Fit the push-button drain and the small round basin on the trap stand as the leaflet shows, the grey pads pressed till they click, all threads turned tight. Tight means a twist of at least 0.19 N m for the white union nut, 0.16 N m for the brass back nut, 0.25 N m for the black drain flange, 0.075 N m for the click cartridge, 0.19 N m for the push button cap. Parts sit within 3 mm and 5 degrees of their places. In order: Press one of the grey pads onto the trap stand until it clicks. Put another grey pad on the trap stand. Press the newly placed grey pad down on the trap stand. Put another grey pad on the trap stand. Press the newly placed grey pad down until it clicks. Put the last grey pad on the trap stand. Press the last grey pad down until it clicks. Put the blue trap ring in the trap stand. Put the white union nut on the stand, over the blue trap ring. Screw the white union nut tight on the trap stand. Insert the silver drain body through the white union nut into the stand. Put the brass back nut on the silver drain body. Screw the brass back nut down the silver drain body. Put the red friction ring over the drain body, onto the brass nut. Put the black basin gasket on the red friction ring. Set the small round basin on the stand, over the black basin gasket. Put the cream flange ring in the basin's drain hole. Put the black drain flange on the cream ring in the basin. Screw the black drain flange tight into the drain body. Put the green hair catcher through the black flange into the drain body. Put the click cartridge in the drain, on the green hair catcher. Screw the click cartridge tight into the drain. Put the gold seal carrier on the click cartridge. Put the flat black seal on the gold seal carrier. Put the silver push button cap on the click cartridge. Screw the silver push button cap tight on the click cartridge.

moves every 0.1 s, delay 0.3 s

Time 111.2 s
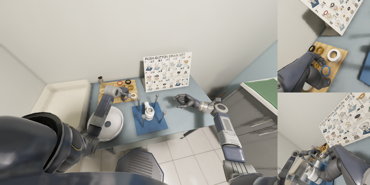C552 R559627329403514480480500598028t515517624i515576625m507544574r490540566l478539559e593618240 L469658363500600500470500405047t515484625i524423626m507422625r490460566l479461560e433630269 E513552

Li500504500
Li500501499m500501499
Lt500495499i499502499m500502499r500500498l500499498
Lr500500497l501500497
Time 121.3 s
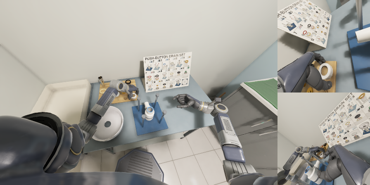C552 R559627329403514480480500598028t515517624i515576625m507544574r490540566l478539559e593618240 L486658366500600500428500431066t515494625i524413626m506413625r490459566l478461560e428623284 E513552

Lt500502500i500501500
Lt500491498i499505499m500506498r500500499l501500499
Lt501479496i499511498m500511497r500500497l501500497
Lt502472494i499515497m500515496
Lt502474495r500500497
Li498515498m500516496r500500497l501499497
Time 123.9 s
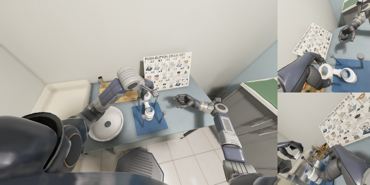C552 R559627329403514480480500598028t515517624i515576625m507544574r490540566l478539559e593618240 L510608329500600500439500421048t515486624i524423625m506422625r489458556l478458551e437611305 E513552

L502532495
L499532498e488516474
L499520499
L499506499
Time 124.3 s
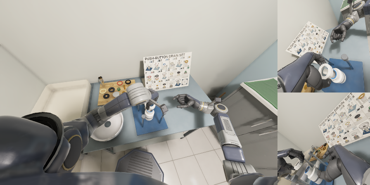C552 R559627329403514480480500598028t515517624i515576625m507544574r490540566l478539559e593618240 L515619320500600500441500419048t515486624i524423625m506422625r489458556l478458551e441617300 E513552

hold
hold
hold
hold
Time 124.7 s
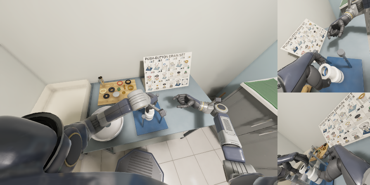C552 R559627329403514480480500598028t515517624i515576625m507544574r490540566l478539559e593618240 L515626320500600500441500419048t515486624i524423625m506422625r489458556l478458551e437621292 E513552

hold
L498499500
hold
hold
L499500499
L499500499500499500500
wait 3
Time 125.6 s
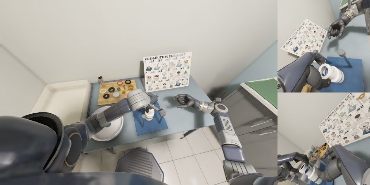C552 R559627329403514480480500598028t515517624i515576625m507544574r490540566l478539559e593618240 L515626320500600500441500419048t515486624i524423625m506422625r489458556l478458551e437621292 E513552

hold
L501507499
L502514500
L500514500
L499511499
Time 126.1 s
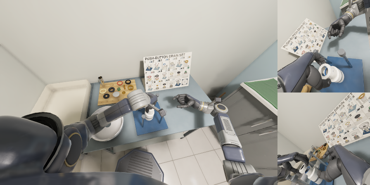C552 R559627329403514480480500598028t515517624i515576625m507544574r490540566l478539559e593618240 L515626320500600500442500419048t515486624i524423625m506422625r489458556l478458551e437621292 E513552

hold
L499501499
hold
hold
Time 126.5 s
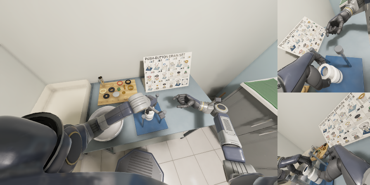C552 R559627329403514480480500598028t515517624i515576625m507544574r490540566l478539559e593618240 L516632321500600500442500419048t515486624i524423625m506422625r489458556l478458551e436624287 E513552

L499500499500525500500
L499500498500550500500e473489509
L499500498500557499500
L499501498500558500500r500499500
L499501498500558500500t501484498
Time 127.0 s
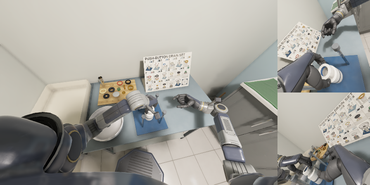C552 R559627329403514480480500598028t515517624i515576625m507544574r490540566l478539559e593618240 L516632321499600500423500436048t515486624i524423625m506422625r489458556l478458551e434624287 E513552

L499500498499558500500i500508499
L499500499499558500500
L499500499500558500500
L498500498500558500500
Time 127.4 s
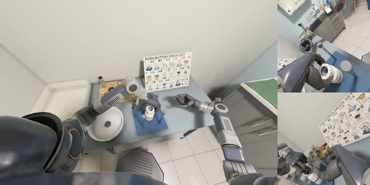C552 R559627329403514480480500598028t515517624i515576625m507544574r490540566l478539559e593618240 L516632320500600501402499519048t515486624i524423625m506422625r490457556l478458550e426614299 E513552

L498500498500558500500e539469529
L499500498500559500500e539455531
L499500498500554500500t500489499i499505499m500506499e536445529
L499500499500533500500t500496500i500501500m500501500e523463516
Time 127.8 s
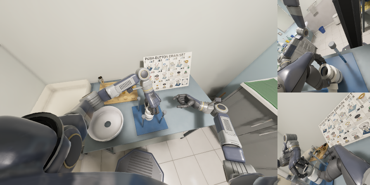C552 R559627329403514480480500598028t515517624i515576625m507544574r490540566l478539559e593618239 L515632320500600500452500588048t515486624i524423625m506423625r490457556l478458550e436601314 E513552

Lt499500500i500499500m500498500
Lt499501500i500497500m500497500
L499500499500500500500t499502500i500496500m500496500
Lt499502500
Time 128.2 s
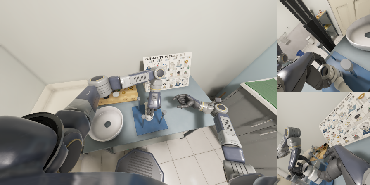C552 R559627329403514480480500598028t515517624i515576625m507544574r490540566l478539559e593618239 L515632320500600500513500599050t516488624i524423625m506423625r490457556l478458550e450583325 E513552

Lm500498500
Li500499500
L499499499500496500500t500502500i500496500m500496500r500501502l500501501
L498499500500475500500t500501500r500500504l501502505
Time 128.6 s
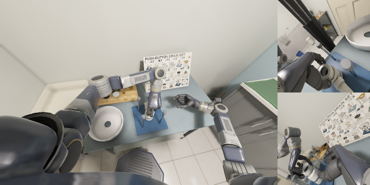C552 R559627329403514480480500598028t515517624i515576625m507544574r490540566l478539559e593618239 L515632320500600500513500599056t515490624i524420625m506419625r490457556l478458550e451582325 E513552

L498500500500453499500i499497500r500501504l500501504e457517491
L498500500500443499500r501503504l501502504
L498499499500441500500r500503504l501501504e450521480
L499499499500441500500r500501504l501501504
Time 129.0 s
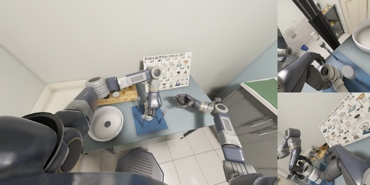C552 R559627329403514480480500598028t515517624i515576625m507544574r490540566l478539559e593618239 L515632320500600500487500599061t515492625i524416625m506415625r490457559l478460553e446584324 E513552

L500499499500442499500r500499503e459517474
L501499499500445499500r500500502
L500499499500449499500r500500502l500500501
L500499499500451499500
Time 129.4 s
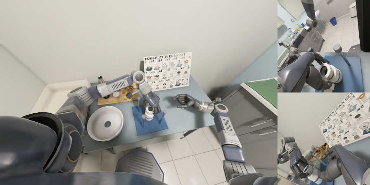C552 R559627329403514480480500598028t515517624i515576625m507544574r490540566l478539559e593618239 L515632320499600500415499552061t515492624i524416625m506415625r490460564l479461558e425593316 E513552

L500499499500451500500
L500500499500450500500
L500500499500448500500
L500500499500445501500
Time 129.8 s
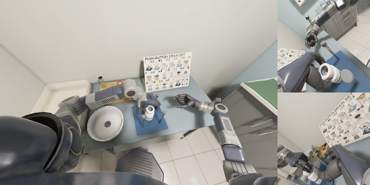C552 R559627329403514480480500598028t515517624i515576625m507544574r490540566l478539559e593618240 L516632320500600500403500477061t515492624i523416625m506415625r490460566l479461559e415600307 E513552

L499500499500442501500t500492500i500504500m500504500r500500499e554518503
L499500499500447501500t500496500r500501500
L499500499501468501500t500496500i500505500m500505500r500500501
Lt500495500i500502500m500502500r500500501
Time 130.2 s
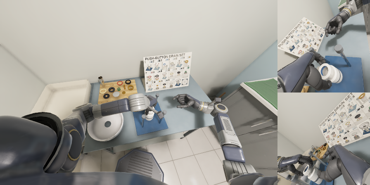C552 R559627329403514480480500598028t515517624i515576625m507544574r490540566l478539559e593618240 L516632321501600499449500414061t515492624i523416625m506415625r490460566l479461559e426611303 E513552

L498500499500498501500t501481497i499509499m500508498r500499498l500499498
Lt502472494i499513498m500512497r500500497l501500497
Lt502475495i499512498r500500497l501499497
L499500500500506501500t501479496r500500497l501499497
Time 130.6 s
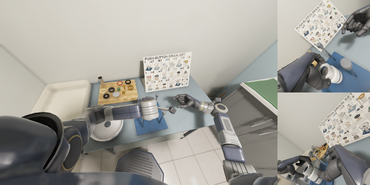C552 R559627329403514480480500598028t515517624i515576625m507544574r490540566l478539559e593618240 L515632321501600500487501401051t515486625i524420625m506420625r490460566l479461559e440614303 E513552

L499500500500527501500t500484497i499509499m500508498r500500497e472494501
L499500500500547500500t500488498i500506499m500506499r500500497l500500498
L498500499500556500500t500491499i500504500m500504500r500500497l500500498e446482498
L498500499500557500500t500493499i500503500m500502500l500500498
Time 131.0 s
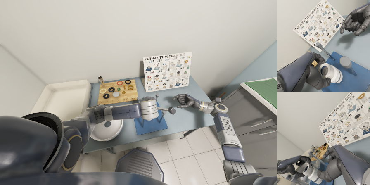C552 R559627329403514480480500598028t515517624i515576625m507544574r490540566l478539559e593618240 L515632321500600500478500403048t515484624i523422625m506421625r490460562l479460556e440614304 E513552

L499500499500554499500t499494500i500503500r500499498l500499498
L499500499499551499500t499495500i500503500l500499500
L499500499499550499500r500499500
L499500499499550499500t499494499i499504500l500500501
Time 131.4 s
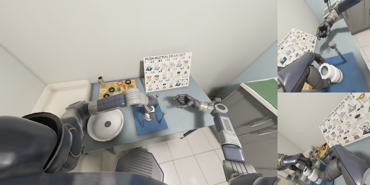C552 R559627329403514480480500598028t515517624i515576625m507544574r490540566l478539559e594618240 L516632321499600500413499450049t516485624i524421625m506421625r490460559l479460553e420606304 E513552

L499500499500552500500t499493499m501504500
L500500499500555500500t499492499r499499499
L500500499499557500500t499493499l500500499
L500500499499558500500
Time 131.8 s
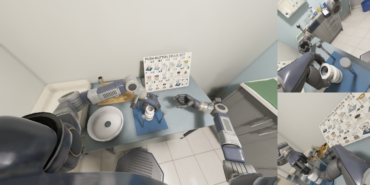C552 R559627329403514480480500598028t515517624i515576625m507544574r490540566l478539559e593618240 L515632320500600500403499523050t515485624i524421625m506420625r490459559l478459553e416595311 E513552

L500500499500558500500e552479522
L500500498500558500500t499494499
L500499498500545500500t500497500i500502500m500502500
L500499498500521501500t500499500i500499500m500499500
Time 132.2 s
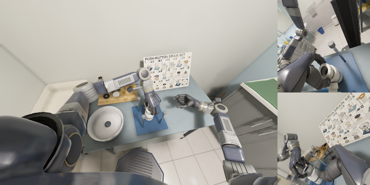C552 R559627329403514480480500598028t515517624i515576625m507544574r490540566l478539559e593618239 L515632321500600500455500589050t515485624i524421625m507421625r490458558l478459553e432589320 E513552

L500499498500505501500t500501500i500498500m500498500
Lt499502500i500496500m500496500
Li500497500m500497500
hold
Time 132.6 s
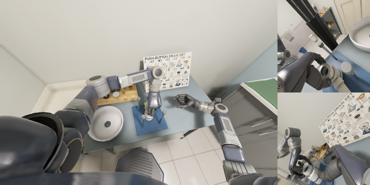C552 R559627329403514480480500598028t515517624i515576625m507544574r490540566l478539559e593618239 L515632320500600500504500600051t516487624i524421626m507420626r490458558l478459552e448583325 E513552

L499500499500487500500t499503500i500497500m500497500r500500502l500500502e489500500
L499500499500464500500r500501505l501502503
L498500499500448500500r500500504l501502503
L497500499500444499500r500499503l501501503e449521481
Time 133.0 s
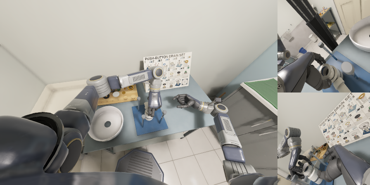C552 R559627329403514480480500598028t515517624i515576625m507544574r490540566l478539559e593618239 L516632320500600500502500600057t516489624i524418626m507417626r490458558l478459553e448582325 E513552

L498500499500443499500r500500502l501501502
L499500499500443500500r500500502l500500502e457516476
L500499499500445500500l500500502
L500499499500449499500r500501501
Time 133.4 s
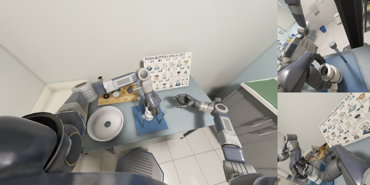C552 R559627329403514480480500598028t515517624i515576625m507544574r490540566l478539559e593618239 L515632320500600500432500573062t515492624i524415626m507415626r490458563l479461556e431589320 E513552

L500499499500451499500t500499500r500501501l500500502
L500499498500452500500
L500500499500453500500r500501501
L500500499500450500500
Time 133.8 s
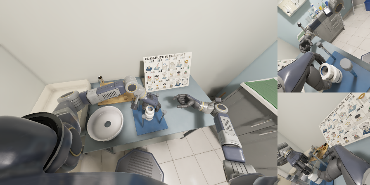C552 R559627329403514480480500598028t515517624i515576625m507544574r490540566l478539559e593618240 L515632321500600500400500501062t515492624i524415626m507415626r490459565l479461559e415595310 E513552

L500500499500445501500t500498500i500501500m500502500
L500500500500443501500t500496500
L499500500500443501500t500499500m500501500e557516504
L498500499501459501500t500495500i500505500m500505500
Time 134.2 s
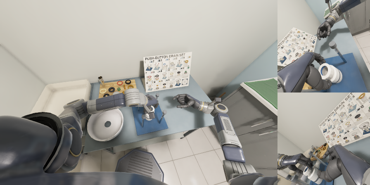C552 R559627329403514480480500598028t515517624i515576625m507544574r490540566l478539559e594618240 L516632320501600499426500433061t515491624i524415626m507415626r490460566l478461560e419604305 E513552

L499500498501483501500m500505500
L498501498500496502500i500505500
Lt500492500m500503499r500500499l501500499
Lt501483498i499507499m499508498r500500497l501500497
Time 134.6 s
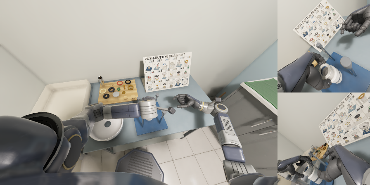C552 R559627329403514480480500598028t515517624i515576625m507544574r490540566l478539559e593618240 L515632321501600500486501401054t515488624i524418626m507418626r490460566l478461560e439612305 E513552

L499500499500501500500t501479496i499509498m499510497
L499500500500518500500t501483497i499508499m500509498r500500497
L499500500500541500500i499509499m500509498r500500497l501499497e456489499
L499500500500554500500t501487498i499506500m501507499
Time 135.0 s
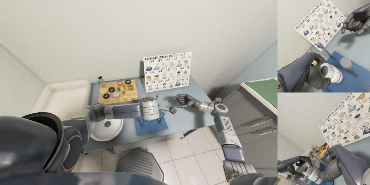C552 R559627329403514480480500598028t515517624i515576625m507544574r490540566l478539559e593618240 L515632320500600500487500401049t515484625i524420625m506420625r490460564l479461558e441612305 E513552

L499500499500557500500t501489499i500505500m500506500r500500497
L499500499500554499500t500491499i500504500m500504500r500499497l500500498e461472505
L499500499499550499500t499492499l500500498
L499500499499548500500t499494499i499503499m500504499r500499498
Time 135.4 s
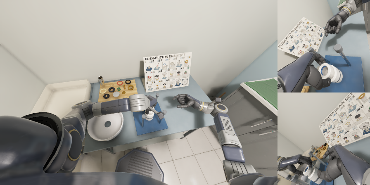C552 R559627329403514480480500598028t515517624i515576625m507544574r490540566l478539559e594618240 L516632321499600500431500427049t516485624i524421625m506421625r490460561l479460555e426608305 E513552

L500500499500548500500i499503500r500499499l500499499
L500500499500549499500t499495500m501503500r500499500l500499500
L499500499499551499500t499493499i500504500m501504499
L500500499499553500500t499491499
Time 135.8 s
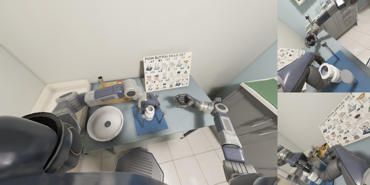C552 R559627329403514480480500598028t515517624i515576625m507544574r490540566l478539559e593618240 L515632320499600500400499495050t515485624i524420625m506421625r490459558l479460553e414595309 E513552

L500500499500555500500r500499499l500499499
L500500498500557500500e549482522
L500499498500558500500
L500499498500556500500t500493500m500503500e553480514
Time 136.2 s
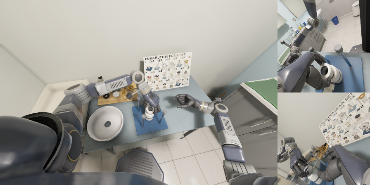C552 R559627329403514480480500598028t515517624i515576625m507544574r490540566l478539559e593618239 L515632321500600500426500567050t515485624i524421625m506421625r490458558l478459553e423590317 E513552

L500499498500537500500t500497500i500501500m500501500
L499499498501515500500t499500500i500499500m500499500
Lt500501500i500498500m500497500
Lt500502500i500497500m500497500
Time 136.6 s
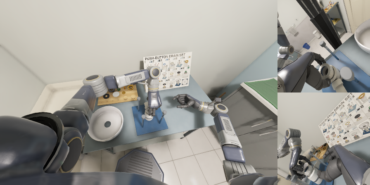C552 R559627329403514480480500598028t515517624i515576625m507544574r490540566l478539559e593618239 L515632320500600499499501600050t515486624i524421625m506421625r490458557l478458552e445582325 E513552

Lt500501500
hold
hold
hold
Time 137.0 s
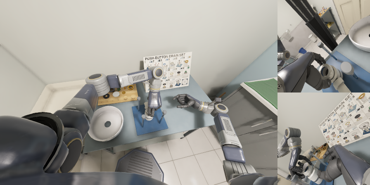C552 R559627329403514480480500598028t515517624i515576625m507544574r490540566l478539559e593618239 L515632320500600500505500600055t515489624i524419625m506419625r490458557l478458552e448580326 E513552

L499500500500476500500t500502500i500498500m500498500
L499500500500451500500i500497500m500497500e457515491
L497500500500443500500
L497500500500443499500t500501500r500502503l500501501e449518480
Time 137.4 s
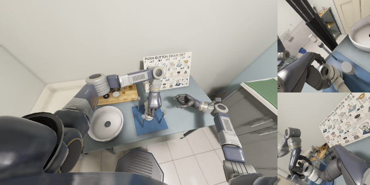C552 R559627329403514480480500598028t515517624i515576625m507544574r490540566l478539559e593618239 L515632320500600501500499600056t515489624i524418625m506418625r490458557l478458552e448580326 E513552

L499499499500443499500r500503504l501503503
L500499499500445499500r500501506l500501503e460512478
L501499499500449499500r500500505l500501502
L500499499500453499500l500500502
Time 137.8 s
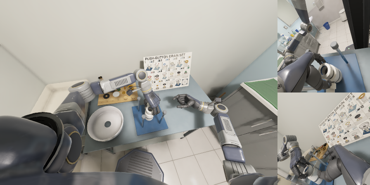C552 R559627329403514480480500598028t515517624i515576625m507544574r490540566l478539559e594618239 L515633321499600500425499566061t515491624i524415625m506415625r490459559l478459552e428588320 E513552

L499499498500454499500r500500502
L499500498500454500500r500500502
L500500499500454500500l500500502
L501500499500451500500
